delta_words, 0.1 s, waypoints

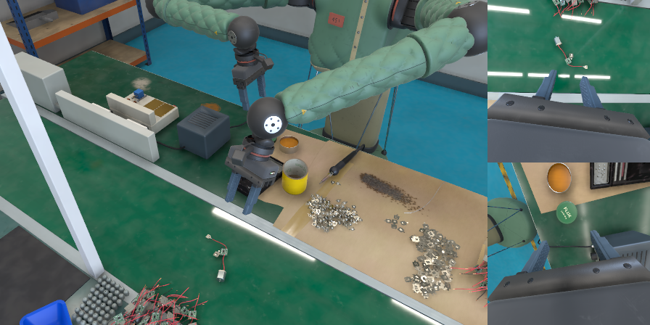R 20 690 1069, 14 98 -10, -57 0 -82, 80. L -23 689 640, -31 89 -32, -72 0 70, 46. Camera 822, -1 66 75, 100 2 0

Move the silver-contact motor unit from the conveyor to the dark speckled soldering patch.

R right 0 cw 1 L left 30 down 41 near 63 tipnear 1 ccw 17 tipleft 1 close 3
